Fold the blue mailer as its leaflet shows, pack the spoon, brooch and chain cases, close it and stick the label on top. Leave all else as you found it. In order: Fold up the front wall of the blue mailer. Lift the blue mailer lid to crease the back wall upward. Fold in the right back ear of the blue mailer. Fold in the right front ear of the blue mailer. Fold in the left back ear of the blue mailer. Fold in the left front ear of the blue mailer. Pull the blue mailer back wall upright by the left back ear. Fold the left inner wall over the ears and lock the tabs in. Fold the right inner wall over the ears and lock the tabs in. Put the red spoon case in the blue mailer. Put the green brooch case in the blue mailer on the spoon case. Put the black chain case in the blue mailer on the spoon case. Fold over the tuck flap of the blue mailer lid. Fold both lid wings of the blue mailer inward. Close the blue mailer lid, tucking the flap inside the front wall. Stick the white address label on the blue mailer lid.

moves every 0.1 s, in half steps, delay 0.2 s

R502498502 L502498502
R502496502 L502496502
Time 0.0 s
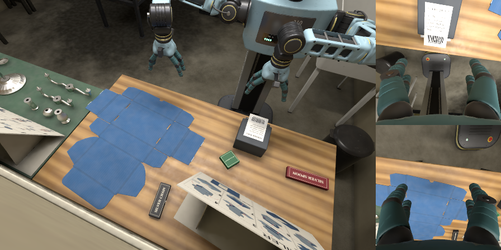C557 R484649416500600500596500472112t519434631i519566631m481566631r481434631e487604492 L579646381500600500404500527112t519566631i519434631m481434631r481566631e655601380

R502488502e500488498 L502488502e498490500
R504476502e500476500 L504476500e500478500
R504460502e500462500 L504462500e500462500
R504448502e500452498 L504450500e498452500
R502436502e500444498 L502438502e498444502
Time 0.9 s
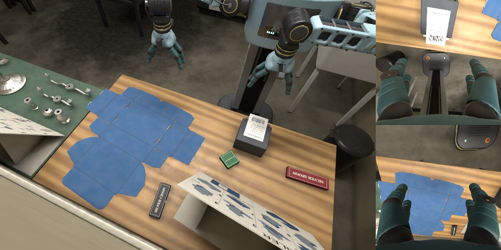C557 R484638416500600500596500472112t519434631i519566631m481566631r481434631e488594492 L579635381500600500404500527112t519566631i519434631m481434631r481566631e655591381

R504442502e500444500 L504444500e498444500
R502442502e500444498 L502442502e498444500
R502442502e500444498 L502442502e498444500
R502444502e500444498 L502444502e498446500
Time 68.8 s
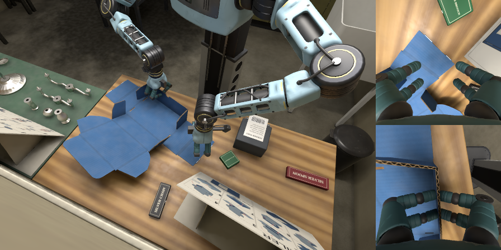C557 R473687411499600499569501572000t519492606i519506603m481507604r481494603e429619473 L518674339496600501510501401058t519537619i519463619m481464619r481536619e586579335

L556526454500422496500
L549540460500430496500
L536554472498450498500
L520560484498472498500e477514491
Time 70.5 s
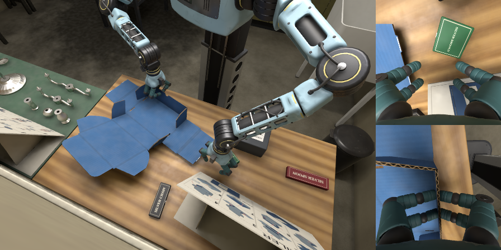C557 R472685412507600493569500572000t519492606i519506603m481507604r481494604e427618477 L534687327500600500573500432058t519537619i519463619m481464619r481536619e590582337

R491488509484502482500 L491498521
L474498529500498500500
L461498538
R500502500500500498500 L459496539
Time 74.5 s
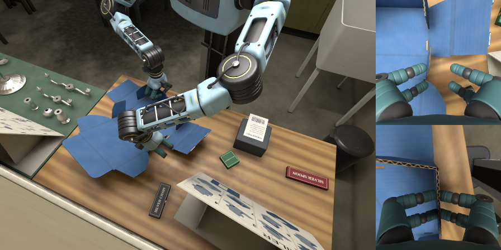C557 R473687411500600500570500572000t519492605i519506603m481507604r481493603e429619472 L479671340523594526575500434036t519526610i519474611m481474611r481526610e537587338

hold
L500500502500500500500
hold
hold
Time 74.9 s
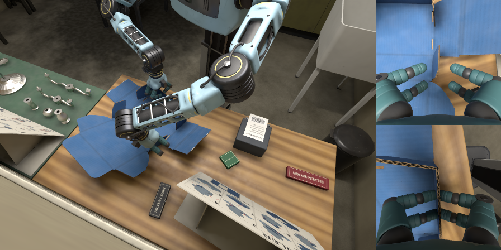C557 R473687411500600500570500572000t519492605i519506603m481507604r481493603e429619472 L476673343522594526575500434036t519526610i519474611m481474611r481526611e533589340

hold
L504522504500502500500
L505542509500504500500
L507550513
Rt500504499m500490491r500509493 L506544515
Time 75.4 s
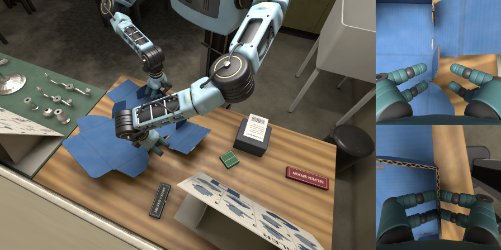C557 R473687411500600500570500572000t519492605i519506603m481507604r481493603e429619472 L477674343522594526575500434036t519526610i519474611m481474611r481526611e532590341

L505534513
L505528513t500496499i500503498m500503498r500496499
L499516510
L495508509t500497499
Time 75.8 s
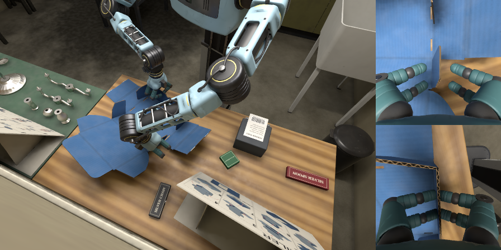C557 R473687411500600500570500572000t519492606i519506603m481507604r481493603e429619472 L477682345523594526574500433036t519526610i519474611m481474611r481526611e531594343

L493502511t500494499i500504499m500504499r500496499
L491500511i500505500m500505500r500494500
L491498511t500495500i500505500m500505500r500494500
L491498511t500495500i500505500m500505500r500495500
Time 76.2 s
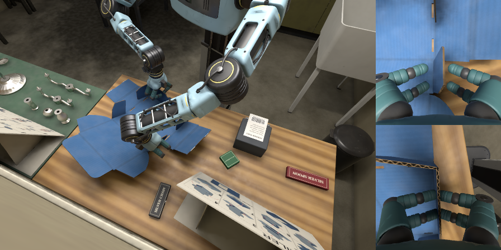C557 R473687411499600500570500572000t519492606i519506603m481507604r481493603e429619472 L477684346523594526574500433028t519521609i519477609m481477609r481522610e530595344

Lt500495500i500505500m500505500r500494500
Lt500495500i500505500m500505500r500495500
Lt500495500i500505500m500505500r500495500
Lt500495500i500505500m500505500r500495500
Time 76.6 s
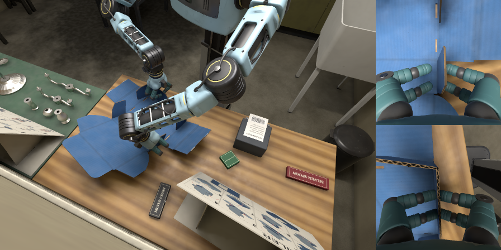C557 R473687411499600500570500572000t519492606i519506603m481507604r481493603e429619472 L475684348523594526574500433016t519515609i519483609m481483609r481516609e529596345

Rt500503499i500493496m500490490r500510492 Lt500495500i500505500m500505500r500495500
Lt500495500i500505500m500505500r500495500
Lt500496500i500505500m500505500r500495500
Lt500500499i500501500m500505500
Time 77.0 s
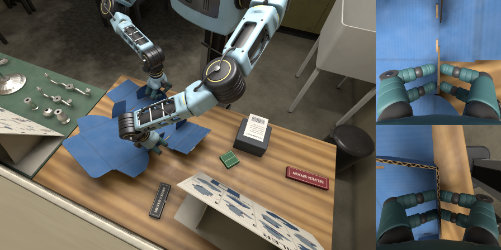C557 R473687411499600500570500572000t519492606i519506604m481507604r481493603e429619472 L475684348523594526574500433004t519509609i519489609m481489609r481510609e529596345

Lt500499498i500502498m500502498r500498498
Lt500496497i500505496m500504496r500495495
Lt500495496i500507494m500506494r500493493
hold
Lt500496497r500494495
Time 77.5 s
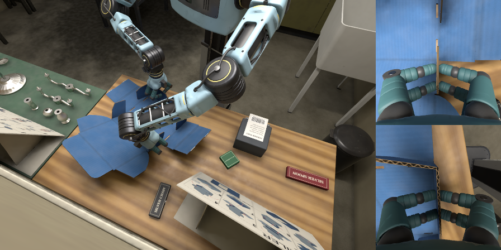C557 R473686411499600500570500572000t519492606i519506604m481507603r481493603e429619472 L475684348523594526574500433000t519507609i519491609m481491609r481507610e529596345

Li500506496
L502496502493502505500t500497498m500505496r500495496
L507494507482502516500e532474470
L512492514471500525500i500505497r500495497
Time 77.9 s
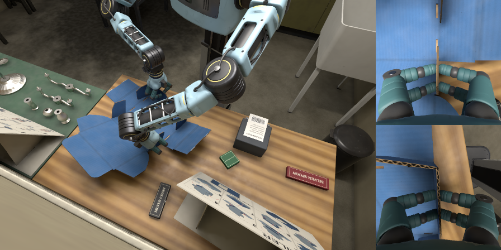C557 R473686411499600500570501572000t519492606i519506604m481507603r481493603e429619472 L475684348523594525574500433000t519506608i519492608m481492608r481506608e529596345

Rt500503500r500510491 L518492518466500530500
L518492520466498532500r500496497
L518494520466500532500
Rm500490489 L518498522468500530500
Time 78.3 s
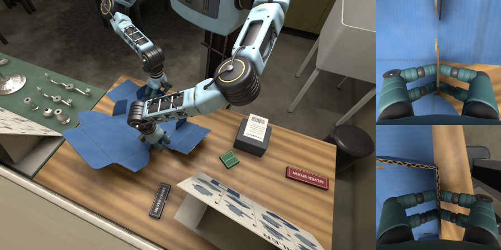C557 R473686411499600500570500572000t519492606i519506604m481507603r481493603e429620472 L477683349510599510574499432000t519506608i519492608m481492608r481506609e536591339

L521504527473500525500
L524512533482500518500i500504497
L528522536491500511500t500497499m500504497
L528530534e504512502
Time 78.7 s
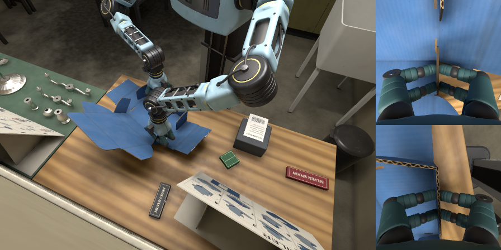C557 R473686411499600500570501572000t519492606i519505604m481507603r481493603e429620472 L479683352493600493574500433000t519506608i519492608m481492608r481506608e543587336

L527538529
L521538525
L518534518500500498500
L512526514
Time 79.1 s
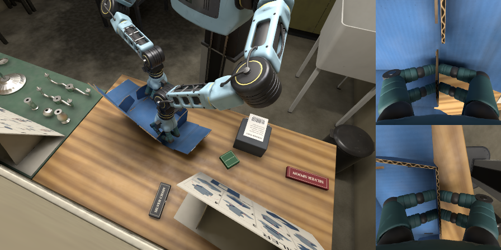C557 R473686411499600500570501572000t519492606i519505604m481507603r481493603e429619472 L483687357489599490574501433000t519506609i519491608m481492607r481506607e545588335

Lt500497498i500505497m500503500r500496499
L504512504
hold
hold
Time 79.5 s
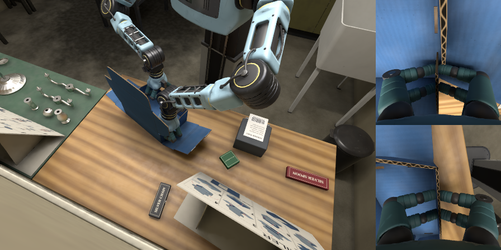C557 R473686411499600500570501572000t519492606i519505604m481507603r481493603e429619472 L485690359489599489574501433000t519506609i519491608m481492607r481506607e545590336

hold
R500500502500500500500
hold
hold
hold
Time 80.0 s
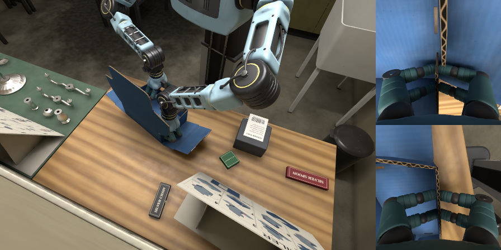C557 R473686411499600500570501572000t519491607i519506604m481507603r481493603e429619472 L485690359489599490574501433000t519506609i519491608m481492607r481506607e545590336

R500500502500500500500 Lt500497497i500506496r500497500
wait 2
Rr500510490
Rt500502499i500495496m500492492r500507493
Rt500501500i500499499m500498498r500502498
Rt500499500i500501500m500501500r500499500
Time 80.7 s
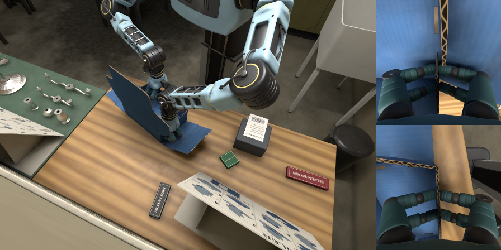C557 R473686411498600500570501572000t519491607i519506605m481508604r481493603e429619472 L485690359490599490574501433000t519506608i519492608m481492607r481507608e545590336

Rt500497500i500503500m500503500r500497500
Rt500494500i500506500m500505500r500495501
Rt500485501i500516502m500515503r500484504
Rt500488502i500516504m500518505r500486505
Ri500511503m500515504
Ri500505502m500505502
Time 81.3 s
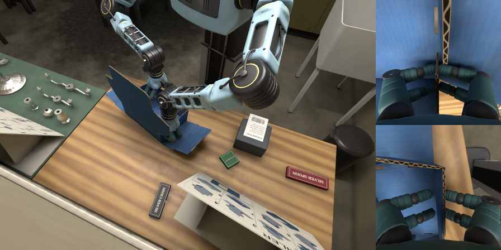C557 R473686411499600500570501572020t518480608i519516606m481517606r481483606e429619472 L485690359490599490574501433000t519506608i519492608m481492607r481507608e545590336

Rm500500501r500498501
R504490502t500497502i500503503m500502502r500496503
R509456509500502498500m500502502
R512426516500510498500
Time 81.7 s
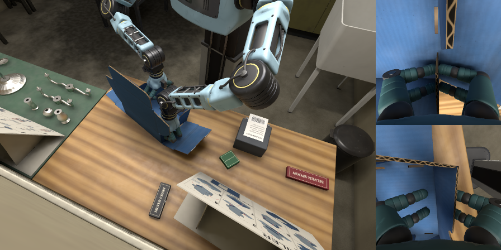C557 R473686411499600500570501572032t519476609i519524609m481525609r481477608e429619472 L485690359490599490574501433000t519506608i519492608m481492607r481507608e545590336

R499428512500532498500
R479452504500554500500
R462476496500570500500
R455488491500576500500
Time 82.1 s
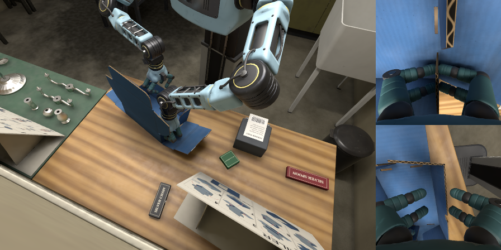C557 R473677413500600500576500565036t519474611i519526611m481526611r481474611e427618473 L485690359490599490574501433000t519506608i519492608m481492607r481507608e545590336

R451492490500578500500
R451494490500578500500
R451496490500578500500
R453496490500578500500 Lm500502500r500496498
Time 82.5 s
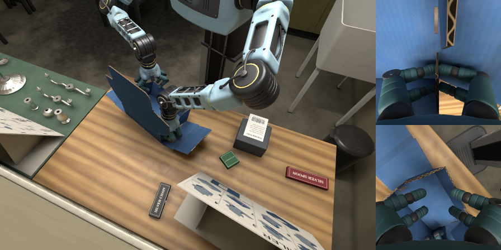C557 R466674411500600500596500527036t519474611i519526611m481526611r481474611e427618476 L485690359490599490574501433000t519506608i519492608m481492607r481507608e545590336

R453496490500578502500
R453494490500578502500
R453494490500578502500
R453496490500576500500
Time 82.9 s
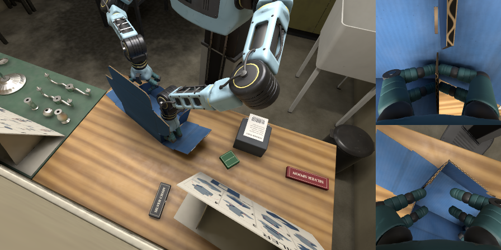C557 R458674410500600500598500483036t519474611i519526611m481526611r481474611e428618479 L485690359490599490574501433000t519506608i519492608m481492608r481507608e545590336

R457504493500572500500
R463510494500562500500
R476510495498540502500
R488506499498520502500
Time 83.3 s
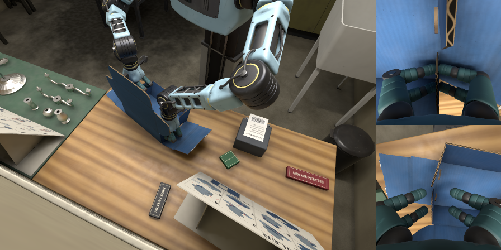C557 R450673408500600500582500443036t519474611i519526611m481526611r481474611e428619481 L485690359490599490574501433000t519506608i519492608m481492608r481507608e545590336

hold
hold
R500500500500500500500
hold
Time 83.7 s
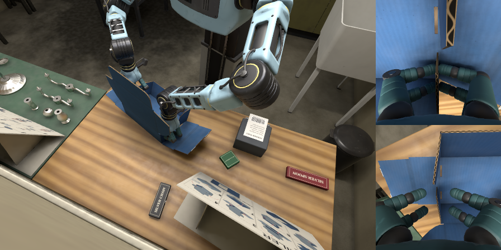C557 R448674408500600500574500433036t519474611i519526611m481526611r481474611e429620482 L485690359490599490574501433000t519506608i519492608m481492608r481507608e545590336

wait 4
R500498502
hold
hold
hold
R500526502
R500552502t500503498i500497498m500497498r500503498
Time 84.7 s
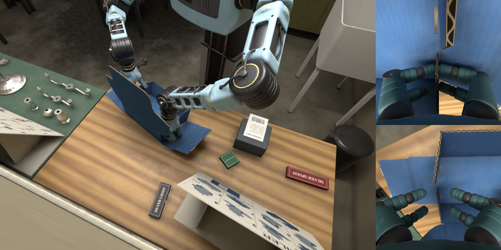C557 R448674407500600500574500433036t519474611i519526611m481526611r481474611e429620482 L485690359490599490574501433000t519506608i519492608m481492608r481507608e545590336

R502568500
R502566500t500504499m500496499
R504556498t500503500i500497500m500497500r500504500
R504546498t500502499i500497499m500497499r500503499
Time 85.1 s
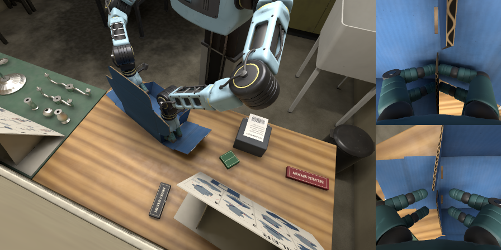C557 R448682408500600500574500433032t518476609i519524610m481524609r481476609e430621482 L485690359490599490574501433000t519506608i519492608m481492608r481507608e545590336

R506530497t500505500i500495500m500496500r500504500 Lt500497498m500503498r500497499
R506514497t500505500i500495500m500495500r500505500
R504504496t500501500i500498499m500498499r500503499
Rt500503498i500495497m500495497r500506497
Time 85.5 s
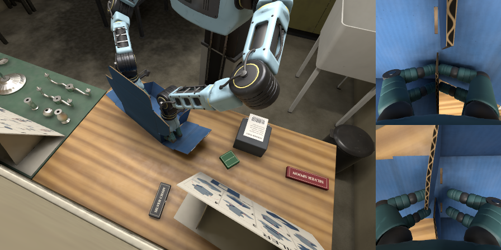C557 R448690407500600500574500433023t518481609i519520609m481520609r481479609e432623481 L485690359490599490574501433000t519506608i519492608m481492608r481507608e545590336

Rt500504498i500493497m500494497r500507497
Rt500504501i500496501m500496501r500504501
Rt500503501i500497502m500497502r500503502
Rt500504501i500497502m500497502r500503502
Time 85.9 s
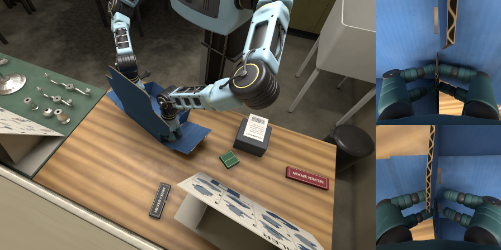C557 R448690406500600500574500433013t518485607i519514607m481515607r481486607e433623481 L485690359490599490574501433000t519506608i519492608m481492608r481507608e545590336

Rt500505500i500496501m500496501r500504501
Rt500505500i500495500m500496500r500505500
Rt500505500i500495500m500495500r500505500
Rt500505500i500495500m500495500r500505500
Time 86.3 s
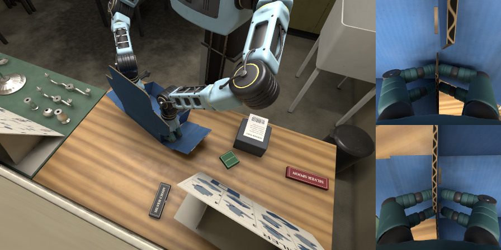C557 R448690406500600500574500433005t519490609i519511609m481511609r481489609e433623481 L485690359490599490574501433000t519506608i519492608m481492608r481507608e545590336

Rt500499500i500501500m500498500r500501500
Rt500501499i500498498m500499499r500502498
Rt500502497i500495495m500496496r500504495
Rt500504497i500494495r500506495
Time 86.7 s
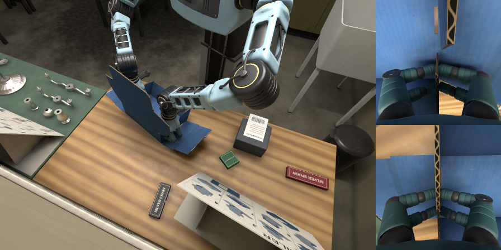C557 R448690406500600500574500433001t519492609i519509610m481508610r481492610e433623481 L485690359490599490574501433000t519506608i519492608m481492608r481507608e545590336

R500506500i500495496r500505496
R500512500i500496497
R500518498r500504497
R498524498t500502499i500496498r500504498
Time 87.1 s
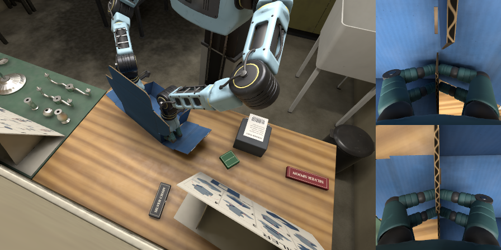C557 R448690406500600500574500433000t519493608i519507608m481508608r481493608e433624481 L485690359490599490574501433000t519506608i519492608m481492608r481507608e545590336

R498528498
R500530498
R502530500
R502528500
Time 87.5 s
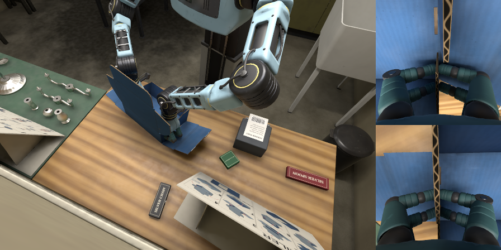C557 R448693406500600500574500433000t519493608i519507608m481508607r481493607e434624480 L485691359490599490574501433000t519506608i519492608m481492608r481507608e545590336

R502522502
hold
hold
hold
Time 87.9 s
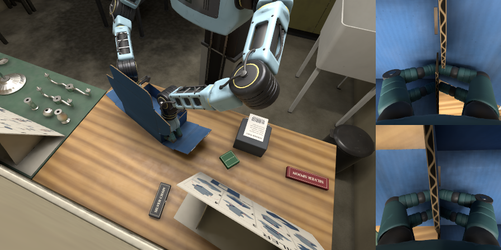C557 R448696405500600499574500433000t519493608i519507608m481507607r481493607e434625479 L485690359490599490574501433000t519506608i519492608m481492608r481507608e545590336

Rt500504497i500494496m500495498r500505498 Lt500498498i500504497m500502499r500498500
Rt500507495i500489492m500490494r500509494 Lt500499500i500501499m500501500r500499500
Rt500510492i500485487m500486490r500514490 L500500500t500501500i500499500m500499500r500501500
L502492500t500503500i500497500m500497500r500503500
R502506502498500504500i500486488 L510456501507500493500t500505500i500495500m500495500r500505500
R502502502493500505500 L518416500514500488500t500518500i500483501m500483501r500517500
R502502502491500509500 L532394486516500484500t500525509i500473512m500472512r500527510
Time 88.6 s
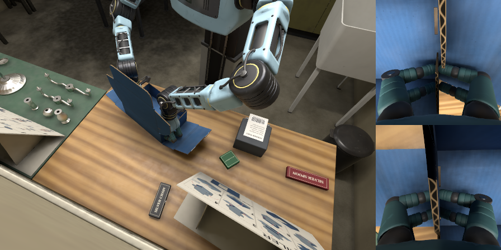C557 R448696405500600499574500433000t519494607i519506607m481507606r481494607e435625479 L485690359490599490574501433002t519508609i519490608m481491608r481508608e545590336

R502500502491500509500 L542400465516500484500i500479510m500479510
R502500502493500507500 L552430432512500487500t500513507m500487507
L561464407t500506503r500506503e576466489
L579486397e587474494
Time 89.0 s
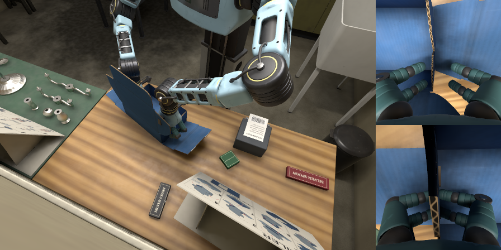C557 R447696405496600495574500433000t519494607i519506607m481507607r481494607e435625481 L489676357497600497574500433047t519531616i519468617m481468617r481530616e551582333

L594494402e601478500
L614492425e614484509
L625486448e625482519
L633482465
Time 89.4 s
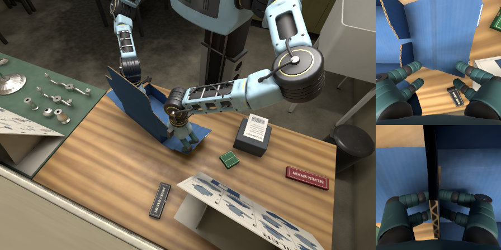C557 R448696405494600494574500433000t519494607i519506607m481507607r481494608e435625481 L501672341500600500574500433057t519536619i519464619m481464619r481536619e566577331

L630490475498500498500
L608526475495500493500
L582570473491500487500
L553604474486500482500e471540492
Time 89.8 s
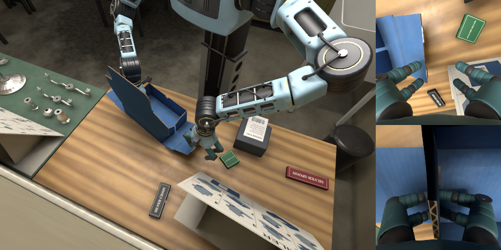C557 R448696405494600494574500433000t519494607i519506607m481507607r481494608e434625481 L522669333499600500574500433057t519536619i519464619m481464619r481536619e587575335

L528614483482500480500e445556485
L488594515489500489500
L454564545498500500500
L445520552509500513500
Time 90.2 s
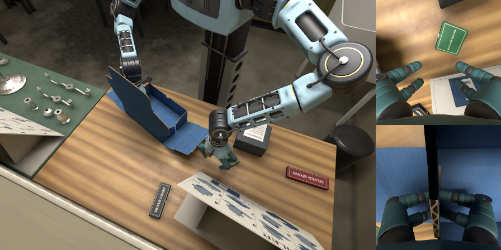C557 R448696405494600494574500433000t519494607i519506607m481507607r481494608e435625481 L533683328507600494574490433057t519536619i519464619m481464619r481536619e588580336

L453484543516500520500
L464456536514500518500
L462440534
L457436541
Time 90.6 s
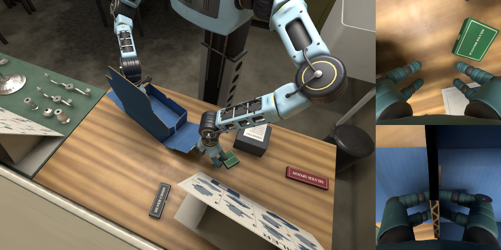C557 R448696405494600494574500433000t519494607i519506607m481507607r481494608e435625481 L526690335505600496574494433057t519536619i519464619m481464619r481536619e581585335

L455440543
L466458534502500500500m500499500
L482478520
hold
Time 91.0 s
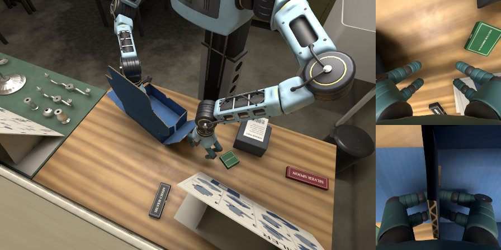C557 R448696405494600494574500433000t519494607i519506607m481507607r481494608e435625481 L519680341500600499574500433057t519536619i519464619m481464619r481536619e582582334

L498498502
Lm500499501
hold
hold
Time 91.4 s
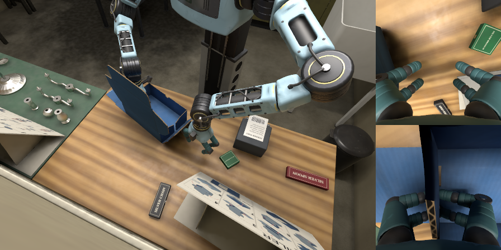C557 R448696405494600494574500433000t519494607i519506607m481507607r481494608e435625481 L517677343500600500574500433057t519536619i519464619m481464619r481536619e581582334

Lm500499500
L500498504m500500499
hold
Rt500509493i500486489m500486489r500514488
hold
L500500502
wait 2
L482478518
L462458536m500500501
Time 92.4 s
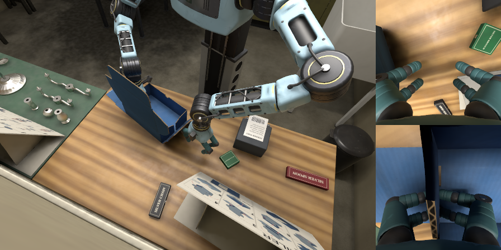C557 R448696405494600494574500433000t519494607i519506607m481507607r481494608e435625481 L517677343500600500574500433057t519536619i519464619m481464619r481536619e581582334

L446440550e459484487
L441438555
L437442559
L434452561
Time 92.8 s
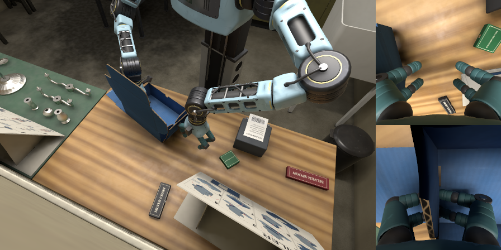C557 R448696405494600494574500433000t519494607i519506607m481507607r481494608e435625481 L512672347500600500574500433057t519536619i519464619m481464619r481536619e578581333

L430470564
L428486566m500500499
L430510566
L434532563
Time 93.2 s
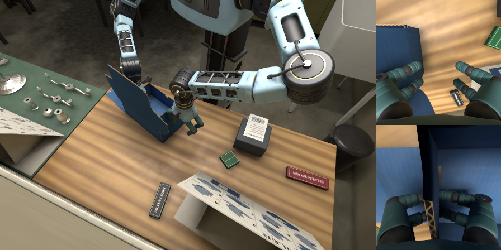C557 R448696405494600494574500433000t519494607i519506607m481507607r481494608e435625481 L502664357500600500574500433057t519536619i519464619m481464619r481536619e567580331

L448558550e424536515
R502502502 L462578536m500497500e437542519
L480592520i500497501m500497501e455542519
L493596509t500497499i500499500m500499500r500498499e472546519
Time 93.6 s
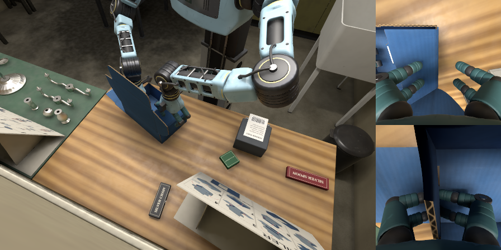C557 R448696405494600494574500433000t519494607i519506607m481507607r481494608e435625481 L491668367500600500574500433055t519536619i519466618m481466618r481536619e553585333

L502582500t500496499i500505499m500506499r500494499
L506562499t500492498i500513496m500513496r500487497
L509544495t500490497i500516494m500517494r500484495
L511536495t500496499i500507498m500507498r500493498
